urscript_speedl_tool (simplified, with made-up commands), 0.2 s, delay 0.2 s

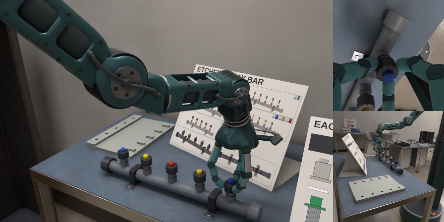R 127 465 681, -15 97 -20, -58 -25 -78, 29, tips 0 -25 152, 18 10 152, -19 11 153. Base. Camera 556, -2 37 93, 100 6 0

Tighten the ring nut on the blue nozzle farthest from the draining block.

speedl(in_tool([-0.004, -0.003, 0.002, 0.02, 0.54, -2.15]), a=5)
rq_move(187)
set_thumb([0.000, -0.018, -0.002])
set_index([0.025, 0.017, -0.003])
set_middle([-0.017, 0.012, 0.000])
set_base([0.000, 0.000, 0.00])
